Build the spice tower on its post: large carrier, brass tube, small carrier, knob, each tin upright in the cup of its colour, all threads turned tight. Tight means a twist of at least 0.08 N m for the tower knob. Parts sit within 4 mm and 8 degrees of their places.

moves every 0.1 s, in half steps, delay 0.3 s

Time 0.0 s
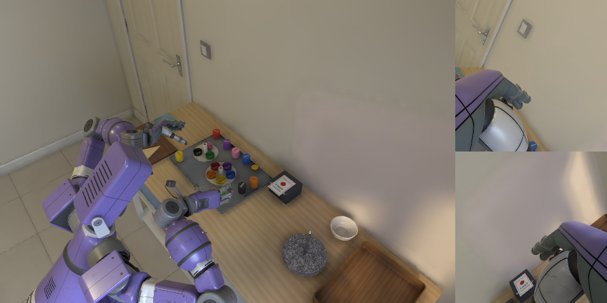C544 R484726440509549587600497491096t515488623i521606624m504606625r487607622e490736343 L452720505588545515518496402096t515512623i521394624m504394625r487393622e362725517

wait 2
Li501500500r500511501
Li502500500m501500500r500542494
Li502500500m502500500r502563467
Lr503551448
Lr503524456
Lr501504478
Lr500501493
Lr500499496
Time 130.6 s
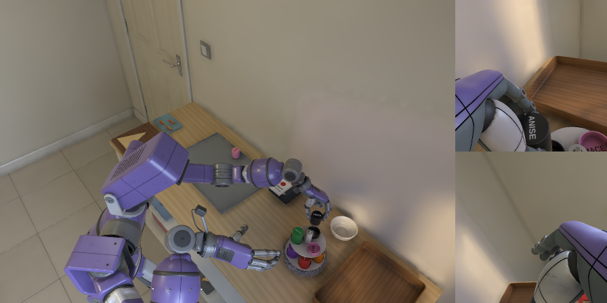C544 R519703372566549558567496426096t515488623i521606624m504606625r487607622e459721301 L583779442500593464400500500036t515481624i523431626m506430625r489457556e490759480

L500534500
L500528500
L500514500
hold
hold
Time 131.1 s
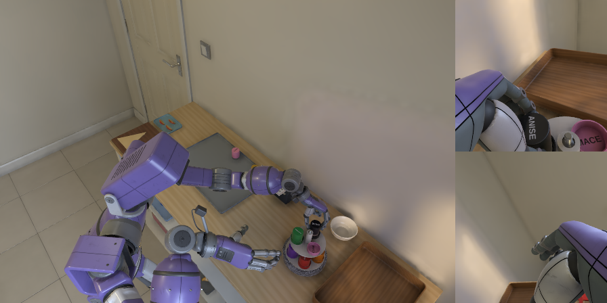C544 R519703372566549558567496426096t515488623i521606624m504606625r487607622e459721301 L583790441500593463400500500036t515481624i523431626m506430625r489457556e488763479

hold
L493498504500494500500
L486494510500486500500
L478494511500476500500
L472496511500470500500
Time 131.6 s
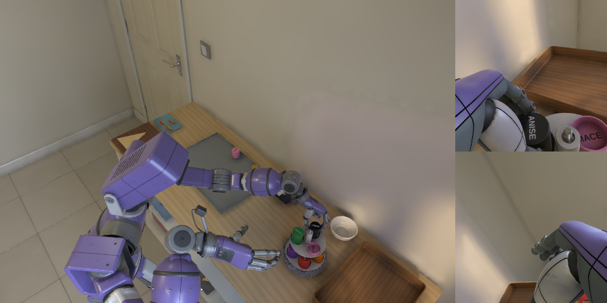C544 R519703372566549558567496426096t515488623i521606624m504606625r487607622e459721301 L583791441500593463400500500036t515481624i523431626m506430625r489457556e488763479

L465500508500468500500e473530523
L464502504500468500500e475526516
L464502496500468500500
L465500490500468500500
L466500486500468502500
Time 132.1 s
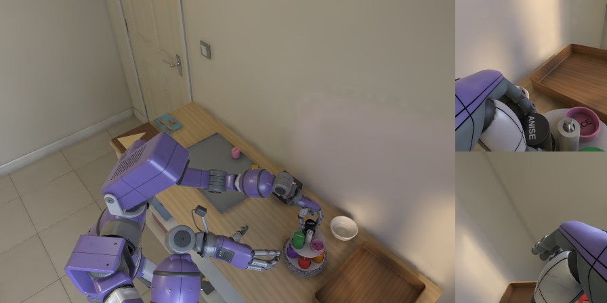C544 R519703372566549558568496426096t515488623i521606624m504606625r487607622e459721301 L577790443508593463402500480036t515481624i523431626m506430625r489457556e483769484

L471500482500468502500
L474500475500468500500
L477502473500468500500
L484502477500474500500
L490504482500482500500
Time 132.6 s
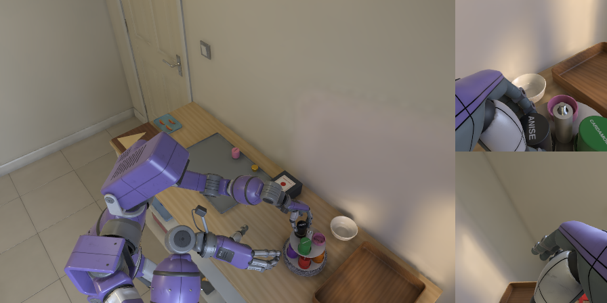C544 R519703372566549558567496426096t515488623i521606624m504606625r487607622e459721301 L569790441518593467412500453036t515481624i523431626m506430625r489457556e478775482

L496504491500490500500i499508498m501506499
hold
L500500500
hold
Lt500490499i499506499m500505499
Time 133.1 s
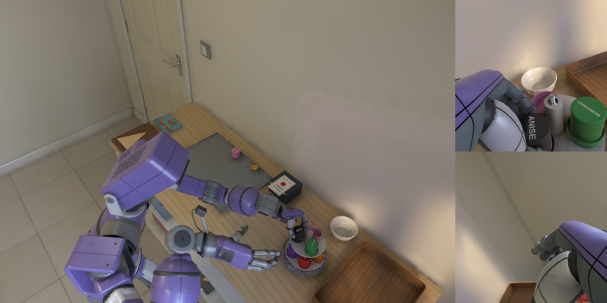C544 R519703372566549558567496426096t515488623i521606624m504606625r487607622e459721301 L565791436525593471423500436036t515481624i523431626m506430625r489457556e478778475

L498500499t500497500i500502500m500502500
L497500497t500501500i500499500m500499500
Li500499500
Lt500501500i500498500m500498500
Lt500502500i500497500m500497500
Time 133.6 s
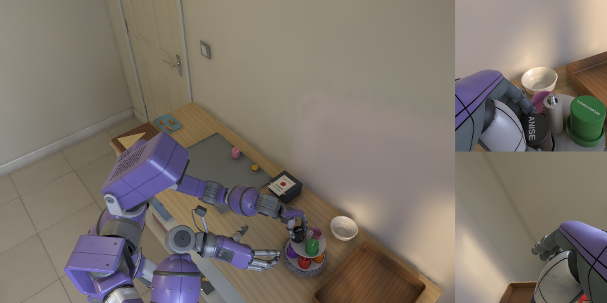C544 R519703372566549558567496426096t515488623i521606624m504606625r487607622e459721301 L565791436524593471423500436037t514482625i524430626m507429626r489457556e478778475

Lt501505500i500493500m500493500r500501502
L499498502t501500500i500497500m500498500r500501505
L494480510t501504500i500494499m500495499r500501505
L486460520t500508500i500491499m499491499r500501506
L472460548500492500500t500513500i500486500m499486500r500501505e494494536
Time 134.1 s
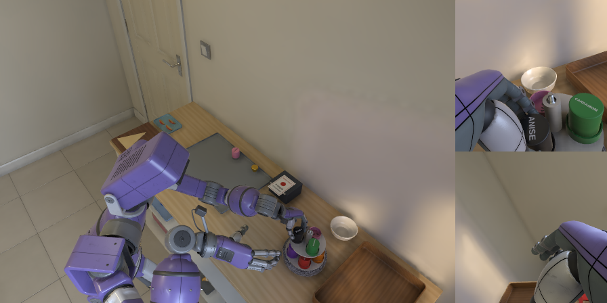C544 R519703372566549558567496426096t515488623i521606624m504606625r487607622e459721301 L565791436524593471423500436044t514485625i524426626m507425626r489457556e478778475

L461480577500484500500t500509500m500489500r501501504
L453502598500480500500t500504500
L452514602498480500500r500500501
L452518600500478500500r500500501
L454520599500478498500
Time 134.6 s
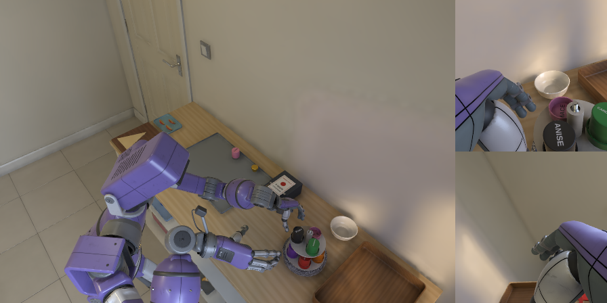C544 R519703372566549558568496426096t515488623i521606624m504606625r487607622e459721301 L559785448527592473428501431071t515497625i524410626m506410626r490460565e474779485

L454520601500478498500e439508562
L453520604500478500500e437502562
L453518604500478500500e435498557
L452518602500478500500e434498551
L454518601500478500500e433496547
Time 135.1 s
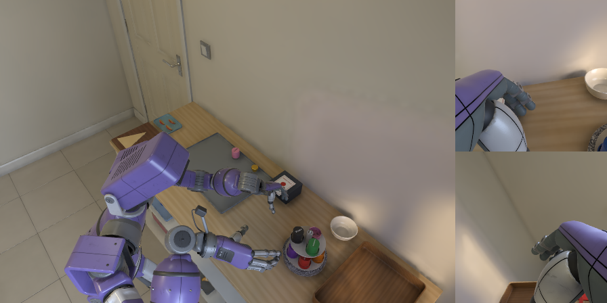C544 R519703372566549558568496426096t515488623i521606624m504606625r487607622e459721301 L548789471532592477441501419072t515497625i524410626m507409626r490460566e461782497

L454520601500476500500e434496543
L454518601500476498500
L452520600500478498500
L454516599500478500500
L454518601500478500500
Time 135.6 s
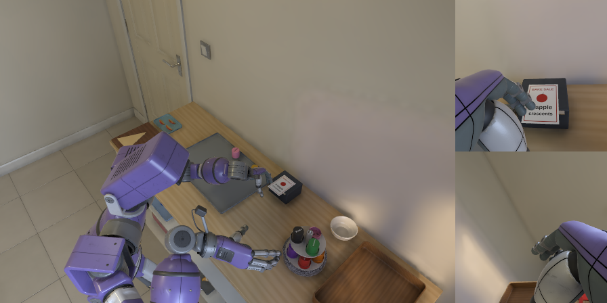C544 R519703372566549558568496426096t515488623i521606624m504606625r487607622e459721301 L536793498537591483458500409072t515497625i524410626m507409626r490460566e444781510

L454518601502478500500
L452520602502478500500e444492514
L452520602500476498500e451492510
L452520602500476498500
L454520599500478500500
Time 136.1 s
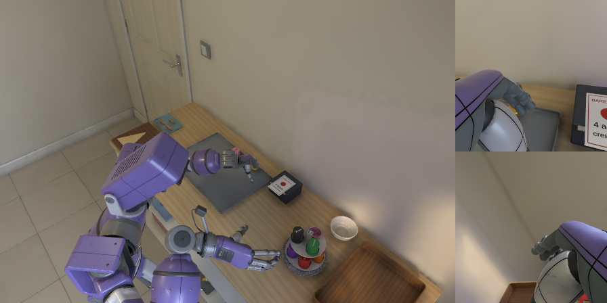C544 R519703372566549558568496426096t515488623i521606624m504606625r487607622e459721301 L523798526541591491478500403072t515497625i524410626m507409626r490460566e425780517

L454518599500478500500
L454518601502476500500
L454518599501478498500e481494505
L455518597500478498500e485490508
L458518592500480498500
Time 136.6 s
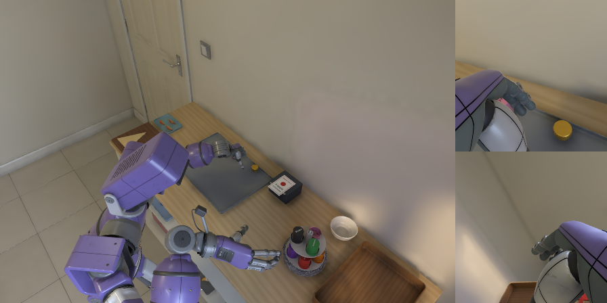C544 R519703372566549558568496426096t515488623i521606624m504606625r487607622e459721301 L511803553543590498497499400072t515497625i524410626m507409626r490460566e417779517

L464514583502482500500
L469514569502484500500
L481506542500490500500
L492502518
hold
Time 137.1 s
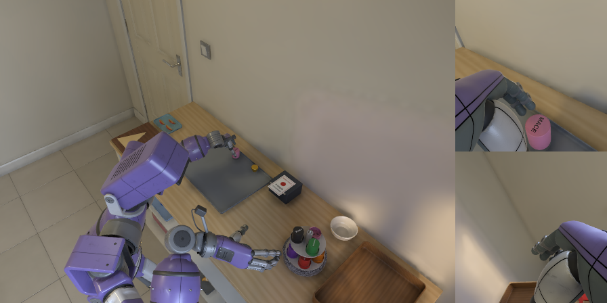C544 R519703372566549558567496426096t515488623i521606624m504606625r487607622e459721301 L501807576543590506515499401072t515497625i524410626m507409626r490460566e415777519

hold
L500500498
hold
L502506500t500497500i500502500m500504500
L508520500502498500500i500503500m500505500
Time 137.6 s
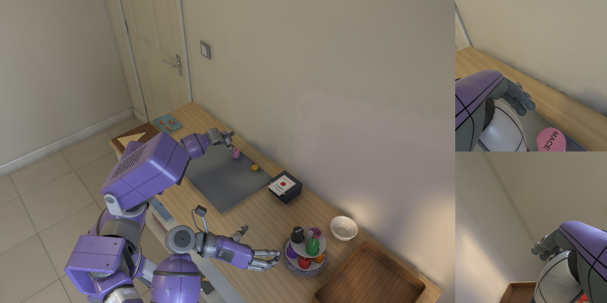C544 R519703372566549558567496426096t515488623i521606624m504606625r487607622e459721301 L499808580543590507518499402072t515497625i524410626m507409626r490460566e415777519

L513532501t500497500m500505500
L517540502t500497500i500503500m500505500
L517540502t500497500i500503500m500505500
L515536503t500497500i500503500m500505500
L513528501t500497500i500503500m500505500e512502499
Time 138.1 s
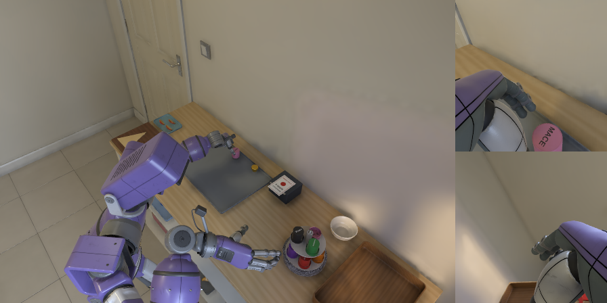C544 R519703372566549558567496426096t515488623i521606624m504606625r487607622e459721301 L501812580543590508519500402066t515494625i524413626m507414626r490460566e416778518

L509520502t500497500i500503500m500505500
L507512502t500496500i500504500m500506500
Lt500496500i500504500m500506500
Lt500496500i500504500m500506500
Lt500496500i500505500m500506500
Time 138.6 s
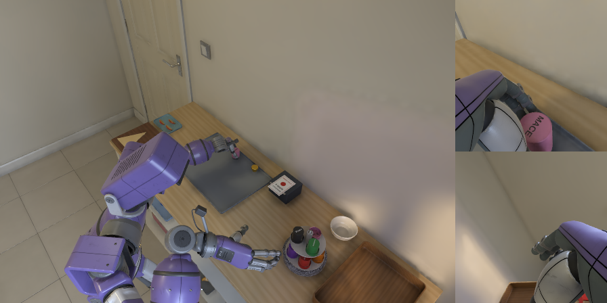C544 R519703372566549558567496426096t515488623i521606624m504606625r487607622e459721301 L504820581543590508519500402053t515489625i524418626m507423626r490460566e421779517

Lt500496500i500505500m500506500
Lt500495500i500506500m500506500
Lt500500499i500506500m500501500
Li500507499
Li500507500
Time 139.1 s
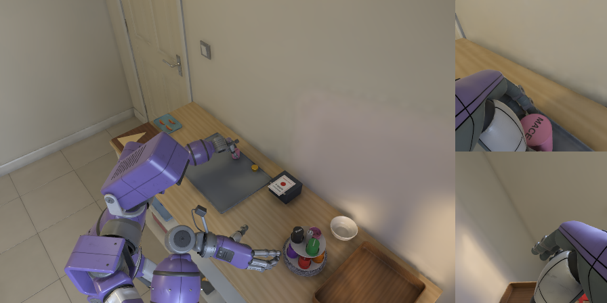C544 R519703372566549558567496426096t515488623i521606624m504606625r487607622e459721301 L504820581543590508519500402042t515484625i524424626m507431626r490460566e421780517

Li500506500
Lt500497500i500500499m500502499
L500490498t501491500i500501499m500504499r500500499
L500466498t501486499i499503499m499506498r500500497
L506440490500504500500t501486499i499506499m499507498
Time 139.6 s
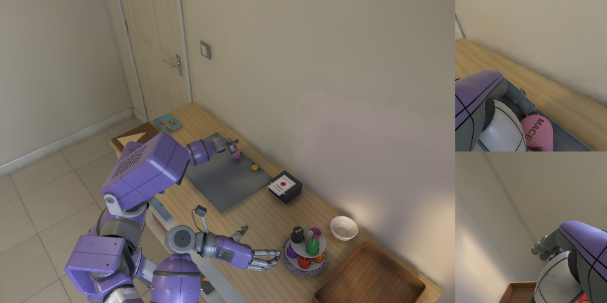C544 R519703372566549558567496426096t515488623i521606624m504606625r487607622e459721301 L504820581543590508519500402039t515486624i524433626m507431626r490460566e421780517

L520424471500512500500t500491499i499505499m500506498r500500497
L534424446500522502500t500491499r500500497
L546444425500532502500t500489499i499506499m500507498e497484513
L551464414500536502500t501487498r500500497e500486510
L554474409500538500500r500500497e506490507
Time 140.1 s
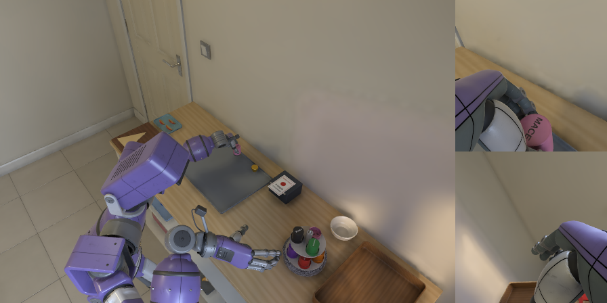C544 R519703372566549558567496426096t515488623i521606624m504606625r487607622e459721301 L507808577544590506513500401036t515483624i523432625m506432626r490460563e420778519

L556476408500538500500e514492507
L556480408500540500500r500499497
L557480410500540500500
L558478408500540500500
L555478411500538502500t500487498i500506498r499499499
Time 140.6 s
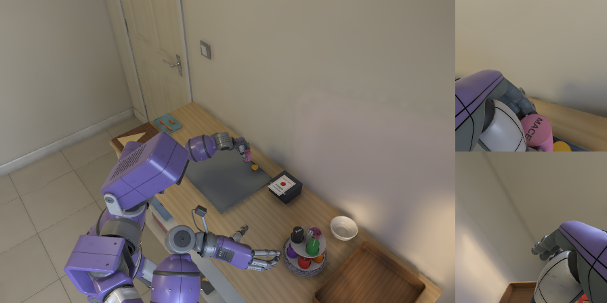C544 R519703372566549558567496426096t515488623i521606624m504606625r487607622e459721301 L521799552542590492478501402036t515483625i523432626m506432626r490459558e422774522

L555478411500538500500
L555478411500538500500
L558478406500538500500e550482504
L556478408500538500500
L557478410500538500500
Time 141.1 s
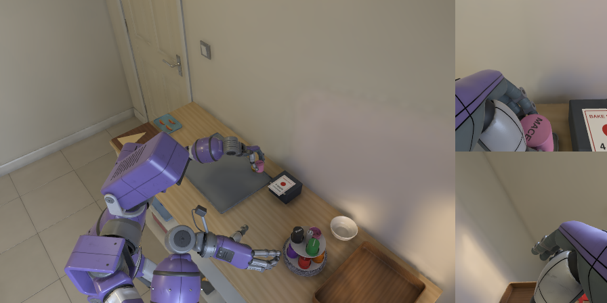C544 R519703372566549558567496426096t515488623i521606624m504606625r487607622e459721301 L534794530537591480449502414036t515483625i524432625m506432626r489458556e430772523

L558478408500540500500
L559478410500538500500
L558478408500538500500
L556478408500538500500
L556480408500538500500
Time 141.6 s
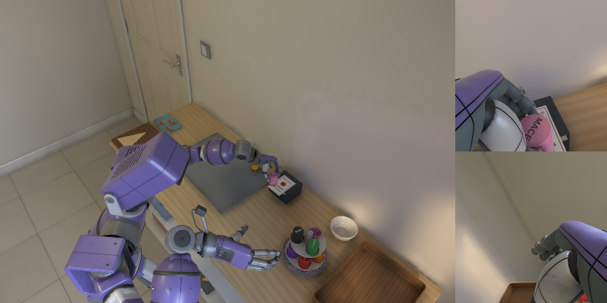C544 R519703372566549558567496426096t515488623i521606624m504606625r487607622e459721301 L550788503526591469421502439036t515483625i524432625m506432626r489458556e448769520

L560478406500538500500
L560478406500538500500
L558478406502538500500
L556480408502538500500
L558478406500538500500
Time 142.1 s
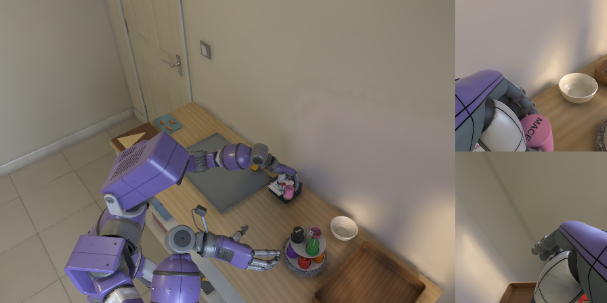C544 R519703372566549558567496426096t515488623i521606624m504606625r487607622e459721301 L565783479514592463405501468036t515483625i524432625m506432626r489458556e467767509

L556478408500538500500
L554480415500534500500
L549482420500532500500
L543484430502528500500
L532486445502522500500
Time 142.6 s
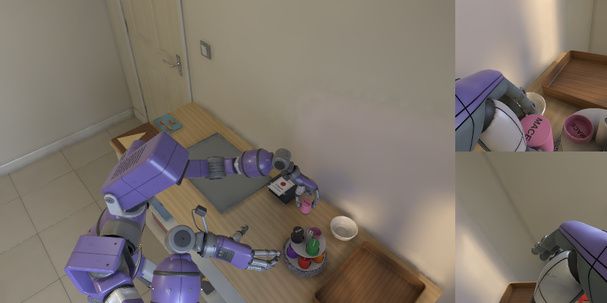C544 R519703372566549558567496426096t515488623i521606624m504606625r487607622e459721301 L577778458501592461400501499036t515483625i524432625m506432626r489458556e482761495

L516492472
Lt500489498i499504499m500506498r500499500
Lt500491498i499503499m500505498
L500500502
hold
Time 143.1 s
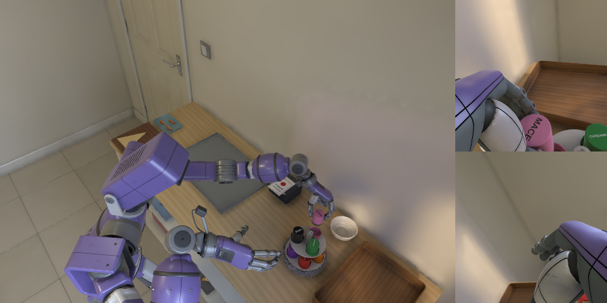C544 R519703372566549558567496426096t515488623i521606624m504606625r487607622e459721301 L585775444494592462401500517036t515483625i524432625m506432626r489458556e494750480

L501506496
L499520486498502500500
L499536478
L498548476
L498550484
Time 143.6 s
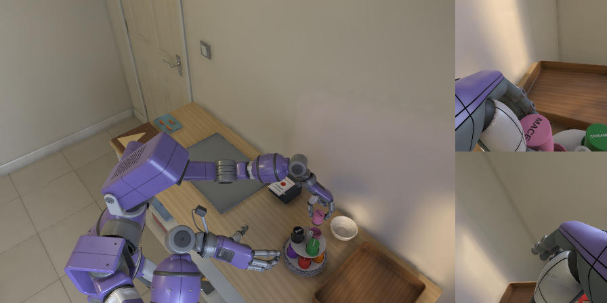C544 R519703372566549558567496426096t515488623i521606624m504606625r487607622e459721301 L585776444494592462401500517036t515484624i523432625m506432625r489457556e493750480

L499546494
L500540498
L500532500
L500524500
L500512500
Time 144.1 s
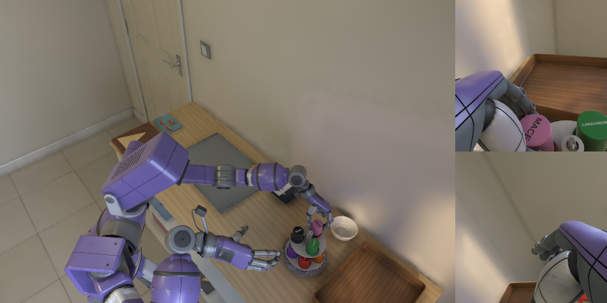C544 R519703372566549558567496426096t515488623i521606624m504606625r487607622e459721301 L585787440493592462402500518036t515483624i523432625m506432625r489457556e492755477

hold
hold
L498500500t500495500i500502500m500503499
L496500501t500499500i500501500m500501500
Lt500501500i500499500m500499500
Lt500501500i500498500m500498500
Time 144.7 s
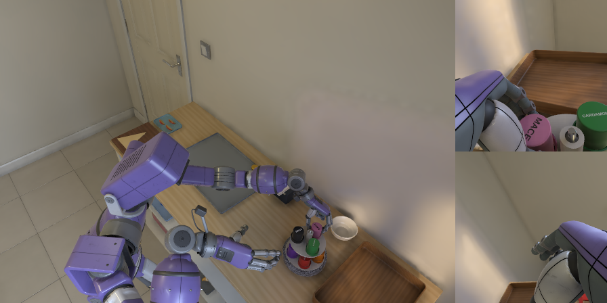C544 R519703372566549558567496426096t515488623i521606624m504606625r487607622e459721301 L585791440493592462402500518036t515484624i523432625m506432625r489457556e492757477

Lt500502500i500497500m500498500
Lt500502500i500497500m500497500
L500496502i500497500m500497500r500501501
L502474508t500506500i500490500m500488500r500502505
L501448522t500508500i500487500m500486500r500501505
L495436548502494501500t500505500r501501505
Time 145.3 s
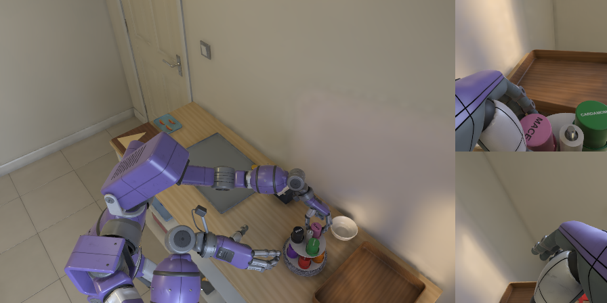C544 R519703372566549558567496426096t515488623i521606624m504606625r487607622e459721301 L584791440493592462402500518043t515487624i524428625m506429625r489457556e491757477

L487448575505486503500t500501500r501501505
L478474596509478502500r500501505
L469504604509474504500
L464520609510472506500
L465522611510472506500e455514568
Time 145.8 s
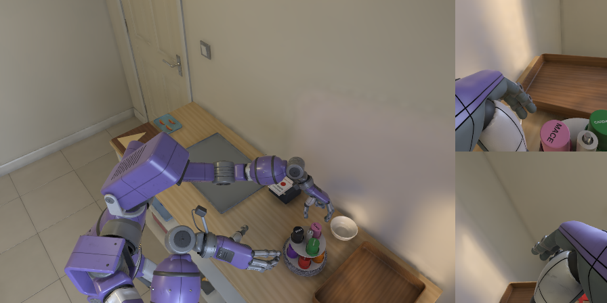C544 R519703372566549558568496426096t515488623i521606624m504606625r487607622e459721301 L583780452495593463401499511063t515493624i524415625m506415625r490459563e489755486

L464524609511472504500
L462522608511472504500
L459522604510474506500
L457522605510472506500
L456524601511472504500
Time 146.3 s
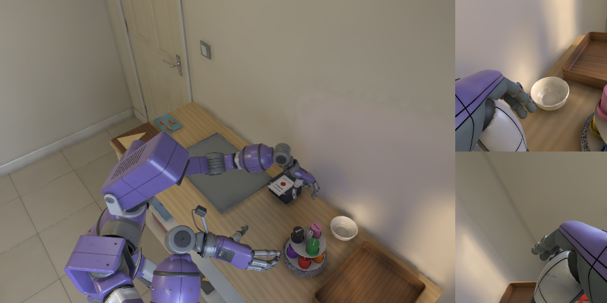C544 R519703372566549558568496426096t515488623i521606624m504606625r487607622e459721301 L574784480500596472401496486062t515492624i524415625m506415625r490459566e478760503

L452524602511472504500
L449524603511472504500
L446524599512472505500
L442526594510472506500
L442526592509474504500
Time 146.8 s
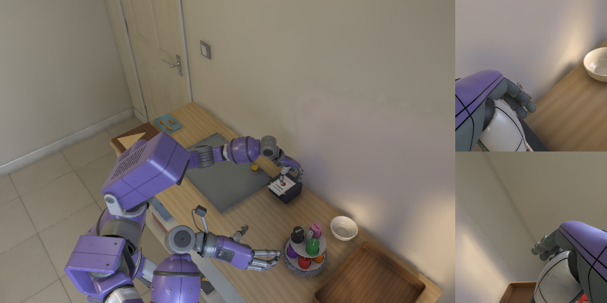C544 R519703372566549558568496426096t515488623i521606624m504606625r487607622e459721301 L564790504503598480407495464062t515492624i524415625m506415625r490459566e467761513

L438526595511472504500e442480541
L436526593511472504500
L434528594510472506500
L437530587510474506500
L442532584509474504500
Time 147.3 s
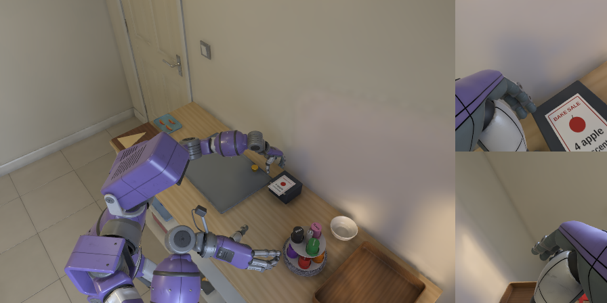C544 R519703372566549558568496426096t515488623i521606624m504606625r487607622e459721301 L547797532503600491421497439062t515492624i524415625m506415625r490459566e450757526

L446540577509476504500
L460550555507484502500
L477552532504490501500
L489536515
hold
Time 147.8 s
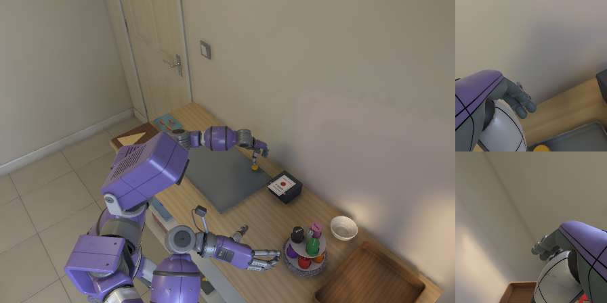C544 R519703372566549558568496426096t515488623i521606624m504606625r487607622e459721301 L533805552501600498435499424062t515492624i524415625m506415625r490459566e441754531

L500500500
hold
L500504498t500496500i500503500m500503500
L500516498500500502500t500494500i500506500m500505500
L500532498t500494500m500505500
L500542498t500495500i500505500m500505500
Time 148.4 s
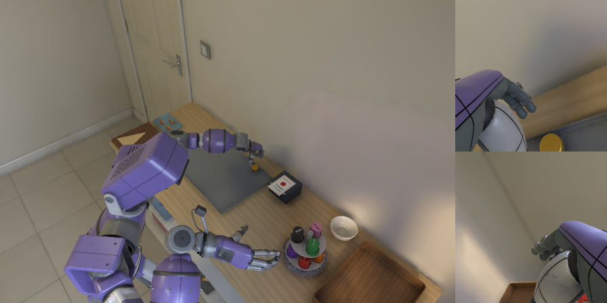C544 R519703372566549558567496426096t515488623i521606624m504606625r487607622e459721301 L530812556501600500438500421062t515492624i524415625m506415625r490459566e439756530

L498544500t500496500i500505500m500505500
L500540500t500496500i500505500m500505500
L500534500t500496500i500504500m500505500
L500524500t500496500i500504500m500505500
L500518500t500496500i500504500m500505500
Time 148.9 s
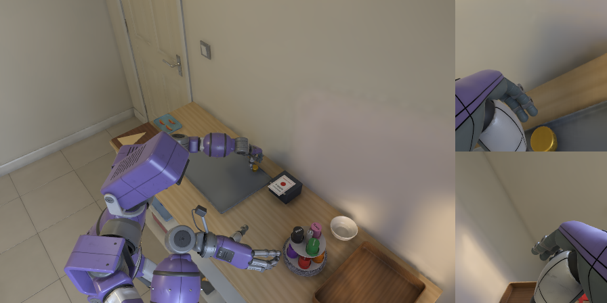C544 R519703372566549558567496426096t515488623i521606624m504606625r487607622e459721301 L530820556500600500438500421046t515484624i524423625m506423625r490459566e440761528

L500510500t500496500i500504500m500505500
Lt500496500i500504500m500505500
L498502500500500502500t500496500i500504500m500505500
Lt500501500i500504500m500501500
L500502500i500504500
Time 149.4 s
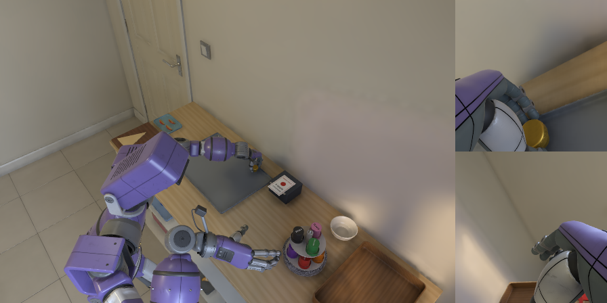C544 R519703372566549558567496426096t515488623i521606624m504606625r487607622e459721301 L530825556500600500438500421035t515479624i524429625m506430625r490459566e441763526

Lt500496499i500501500m500503499
Lt501488498i500502499m500505498r500500498
Lt501487498m500506498r500500497
L500496500i499503499
L501470498r500500497
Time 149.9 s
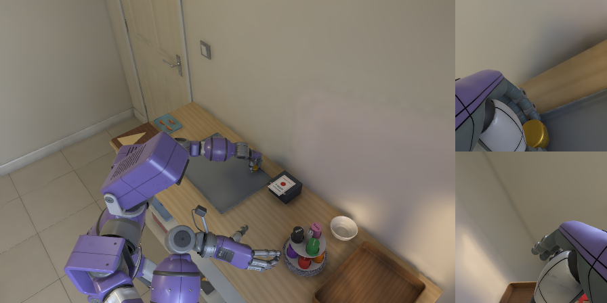C544 R519703372566549558567496426096t515488623i521606624m504606625r487607622e459721301 L530825556499600500438500421031t515479624i524433625m506432625r490459566e441763526

L502442493500502500500i499504499r500500497
L512418472500506500500t500489498m500507498e495460522
L520416446500510500500t500488498i500505499r500499497
L531426423500514500500t501486497m500508497
L537442405500516500500i499506499r500499497
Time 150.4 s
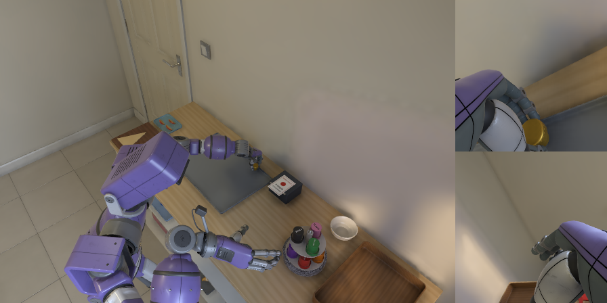C544 R519703372566549558567496426096t515488623i521606624m504606625r487607622e459721301 L530820556499600500438500422030t516477624i523432625m506432625r490459561e440760528

L539458398498518500500
L539460396498518500500m499508497r500499498
L540460394500520500500
L540460394500520500500
L541462396500520500500
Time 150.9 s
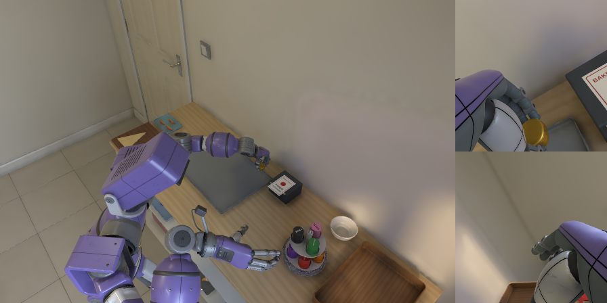C544 R519703372566549558567496426096t515488623i521606624m504606625r487607622e459721301 L538803536499600501429500430029t516477624i524433625m507432625r490458557e445757528

L541462396500518500500
L541462396500518500500
L539462396498518500500
L540460394498520500500e562498450
L540460394500520498500e562492448
